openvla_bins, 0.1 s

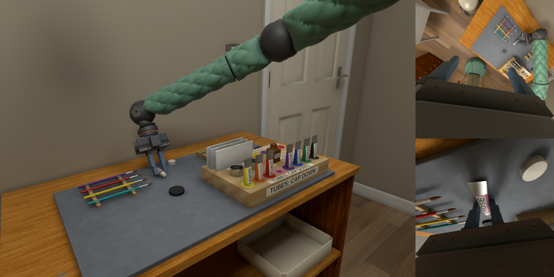R -162 108 901, 31 95 -11, 82 -20 54, 22. L -312 -366 442, 3 95 31, 45 -29 84, 110. Camera 403, -3 -95 -31

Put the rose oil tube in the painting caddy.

128 128 128 128 128 128 45 128 128 128 128 128 128 255
